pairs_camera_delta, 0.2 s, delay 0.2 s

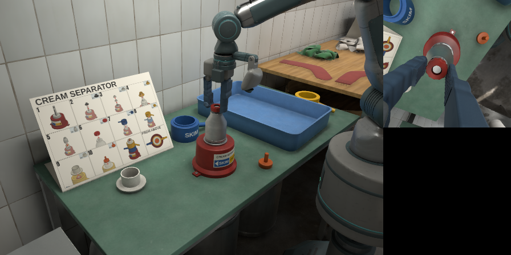R 95 -62 982, 0 88 48, 82 28 -51, 39. Base. Camera 637, 0 -88 -47

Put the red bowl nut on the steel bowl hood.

position x=-15 y=+4 z=-5 rotation rx=-0.2 ry=+46.1 rz=+26.0 grip=-10 | base forward=+0 left=+0 turn_left=+0.0
